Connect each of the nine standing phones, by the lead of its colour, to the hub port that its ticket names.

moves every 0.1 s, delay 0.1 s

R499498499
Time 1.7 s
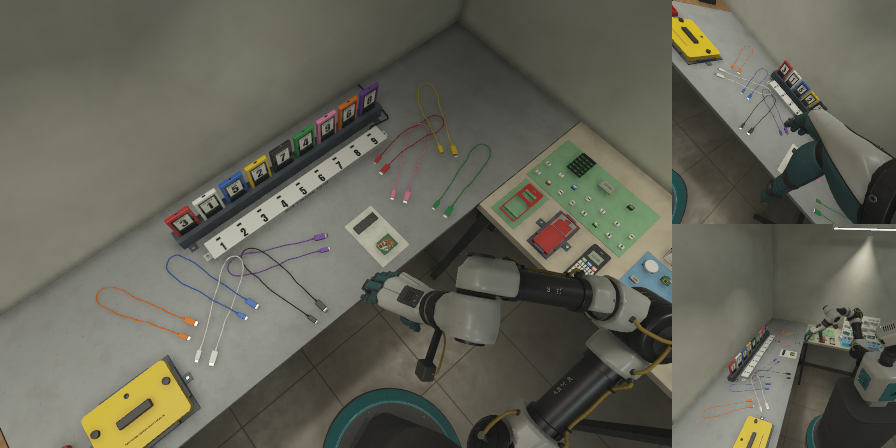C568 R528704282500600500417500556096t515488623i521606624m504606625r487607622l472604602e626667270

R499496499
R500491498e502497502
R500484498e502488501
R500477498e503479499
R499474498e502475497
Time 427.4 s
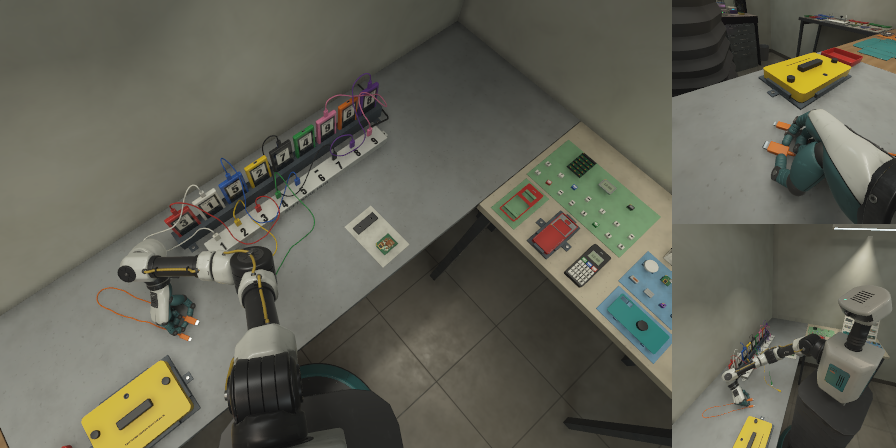C568 R399788290550585482466500406005t519531606i520559608m506544569r491540561l479539555e454723306

R501499498
R501497498m500500497r500501498l500501498
R500493499
R498488500t498503497i500491495m500500497r500501498l500501498
R496483501t498500498i500494497m500501498r500501499
R493480502t498499498i500495497
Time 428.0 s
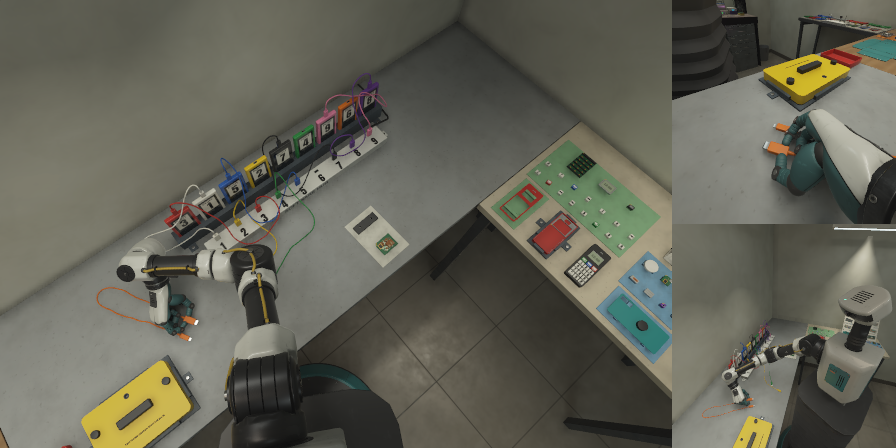C568 R399785290550585482466500406005t519532606i519559608m506544565r490541557l478541552e455722307

R491481503r499502500
R491485502
R493490501
hold
hold
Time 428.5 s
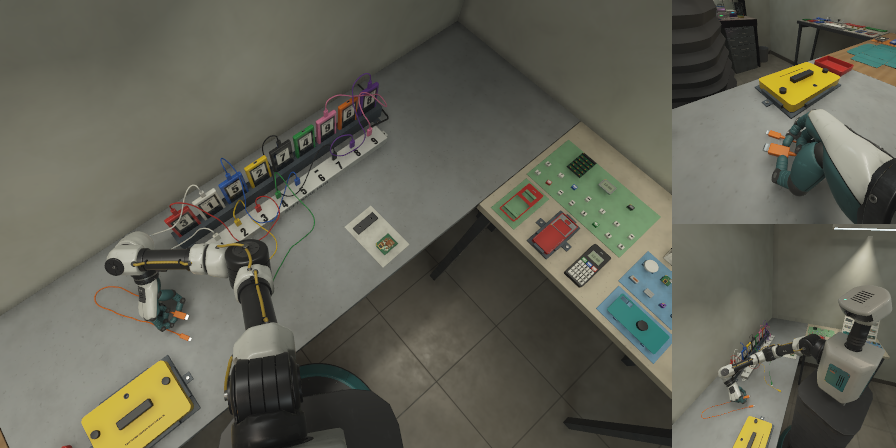C568 R395778292550585482466500406007t517530605i518558607m506545563r490543557l478541551e452719309

hold
R497492496499500501500
R493485492496500502500
R489479484494499504500
R487478477493498506500
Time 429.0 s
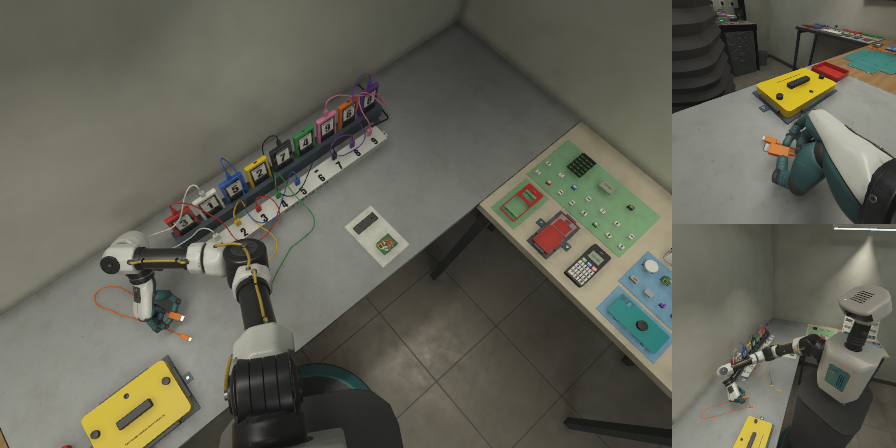C568 R393774290548585479466496406007t517530605i518558607m506545563r490543557l478541551e451718309

R486478473493497508500
R485477472494497508500
R483472472494497509500
R482467472494497510500
R481458470492496511500
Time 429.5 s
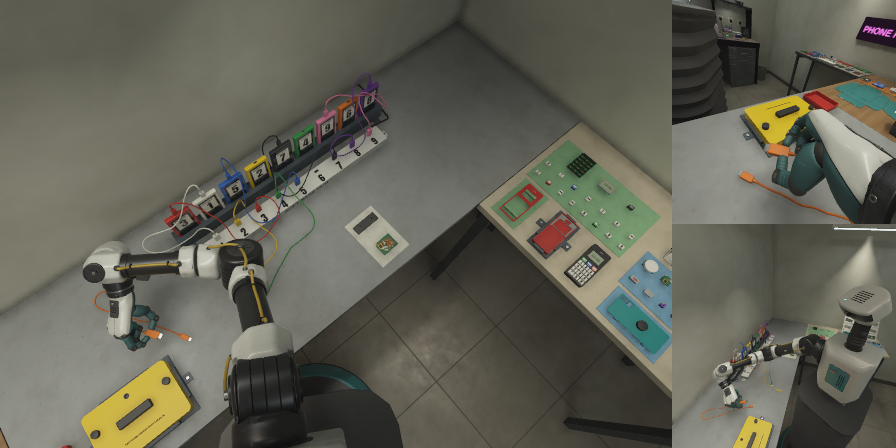C568 R384762276537588471473480406007t517530605i518558607m506545563r490543557l478541551e449718309

R481451467491496512500t501502499
R482446463491495514500
R484443459491495516500t501503499i501495498r500500499
R486440458491495517500t500504498i501494497
R487439460491496518500t499505498i501493497
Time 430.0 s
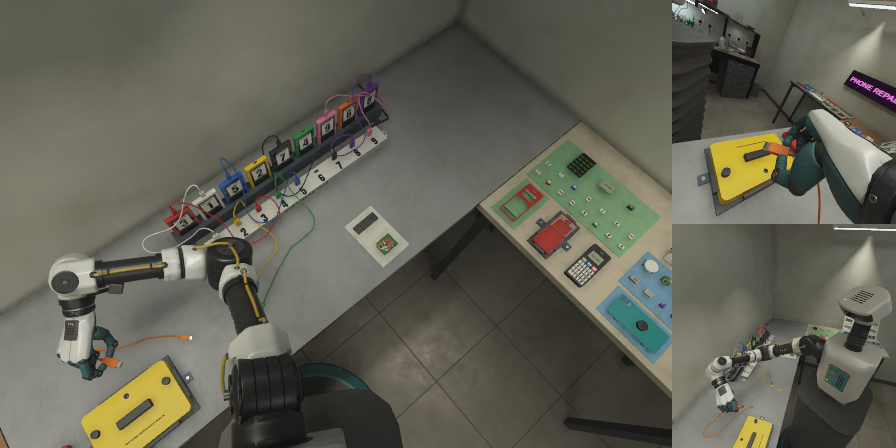C568 R374736257517590460488462408006t518530606i518559608m506545563r490543556l478541551e443715308

R488438463491497519500t499505497i501492495
R490438466492499520500t499506497i502490495
R491437468492500521500i502490494
R492437471491501521500
R492435473490503522500
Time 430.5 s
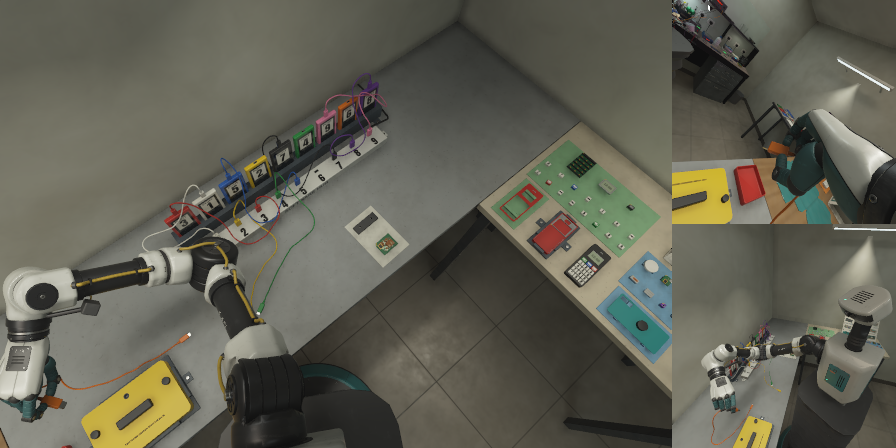C568 R366703239487584448508448415005t518532607i518559608m506545563r490543556l478541551e435710307

R492435474489505522500
R493437477487506522500
R494438479486506522500
R496438482485506523500
R499440484484506522500
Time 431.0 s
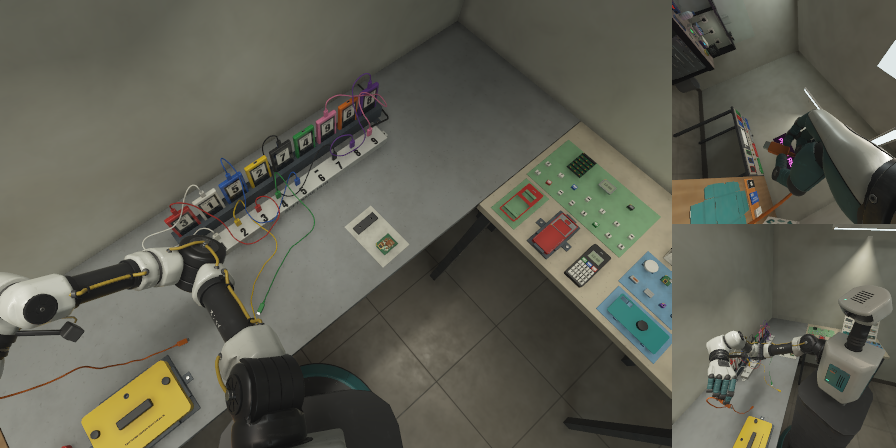C568 R361669226453559435524438426005t518532607i518559608m506545563r490543556l478541551e429705306

R501445488485506519500
R502451491486505517500
R503458494487505516500
R504465496488505514500
R504468498489505512500
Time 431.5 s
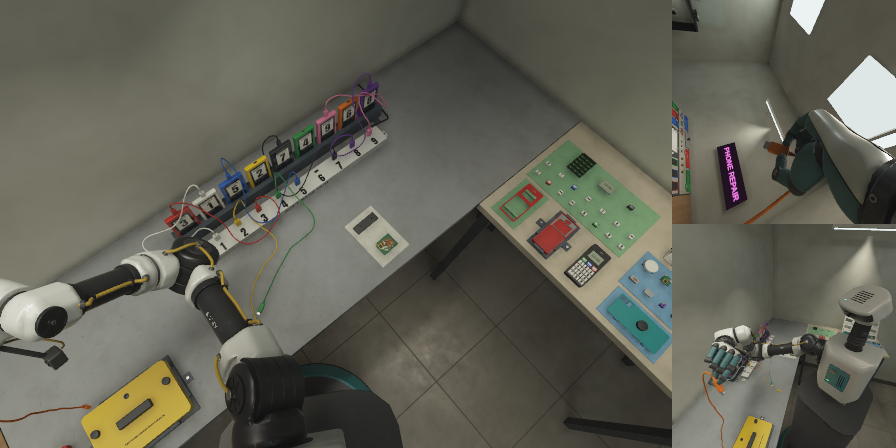C568 R361641222431520430540431440005t518532607i518559608m506545563r490543556l478541551e426703305

R504471500489504511500
R503476500490503510500
R502480500492503508500
R502485498495502505500
R502490498497501503500t499503497i502491495m500501499
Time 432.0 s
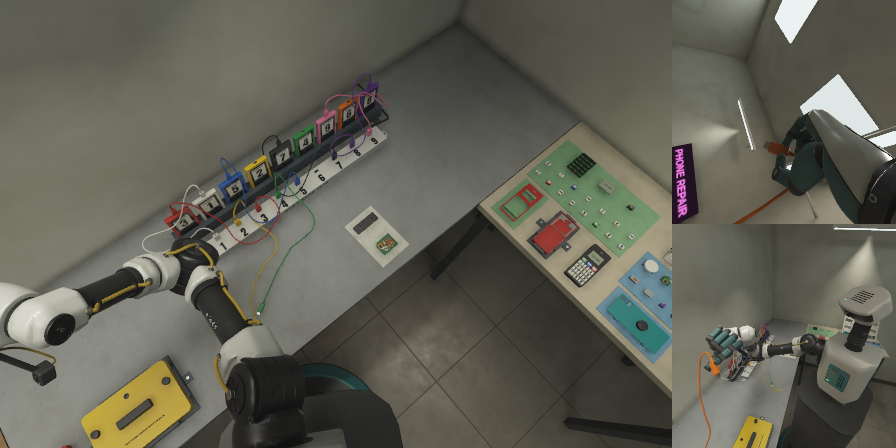C568 R362629223426499433548429448005t518532607i518559608m506545563r490543556l478541551e425704304

Rt498500498i501494497r500501499
Rt498499498i501495497r500501500
R501498497m500500501
Rt499501499
Rt501503499i501495498m500499501
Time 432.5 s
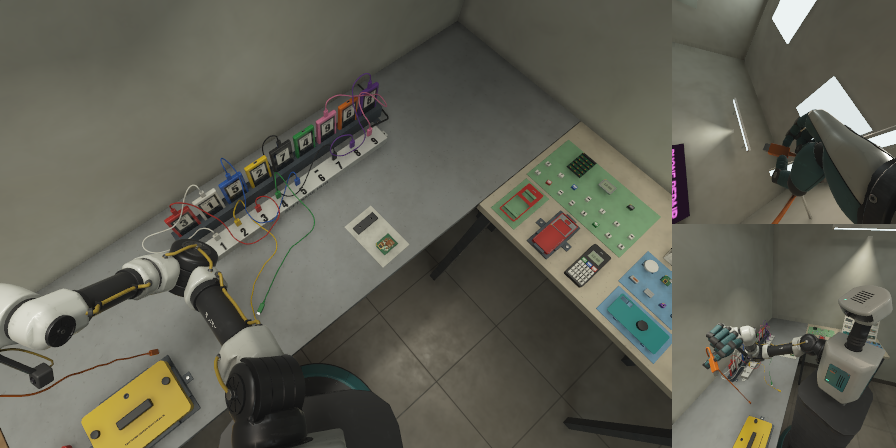C568 R363628223426497433549429450007t517530606i518558607m506545563r490543556l478541551e425704304

hold
hold
B497498497
B490493489
B482487479
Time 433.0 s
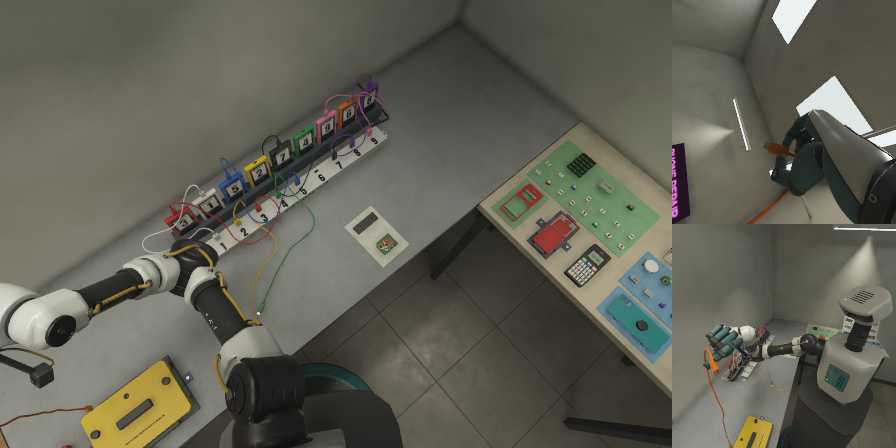C568 R363628224425497434548429449006t519531606i518559608m506545563r490543556l478541551e426704304

B475483471
B470480466
R504498500 B468478464
B469479464
R497499494500500500500 B472481467
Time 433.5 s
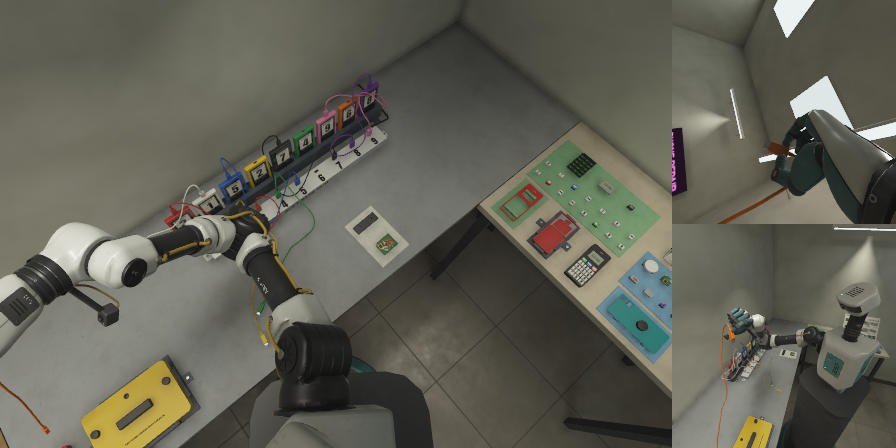C568 R382627252418497443542429444006t519531606i518559608m506545563r490543556l478541551e450703322

B479485475
B486490484
B494496493
B496496494
B492491487
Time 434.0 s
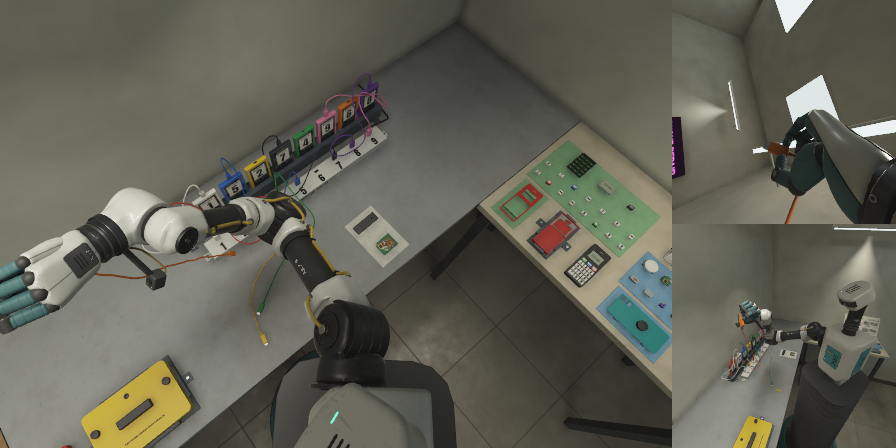C568 R393628266414496449538429441006t519531606i518559608m506545563r490543556l478541551e468705331

B485484477
B479478469
B475475465
B474474464
B475475466
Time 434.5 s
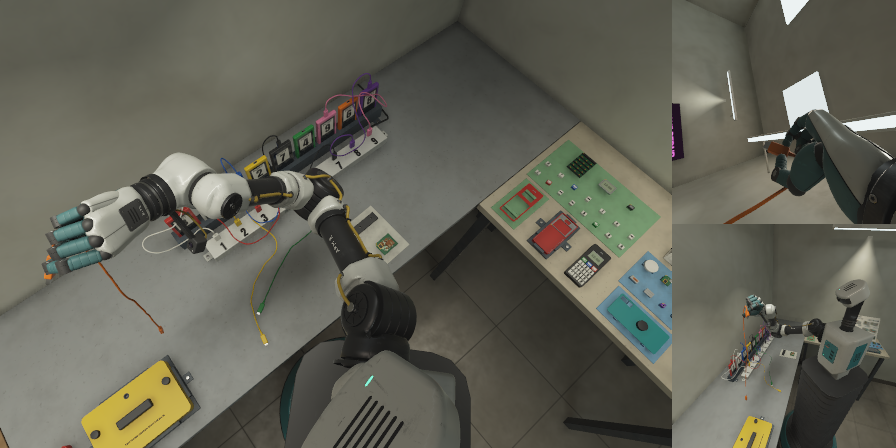C568 R409627288409496458532429437006t519531606i518559608m506545563r490543556l478541551e490703344

B479479471
B484484477
B491491486
B496496494
B497495493
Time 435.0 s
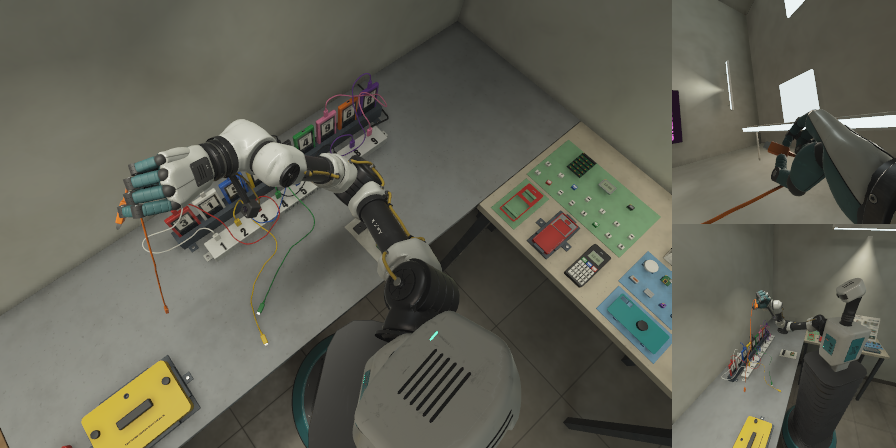C568 R426627304406496466526429435006t519531606i518559608m506545563r490543556l478541551e511705353

B493488486
B488480478
B484474472
B482470467
B481470465
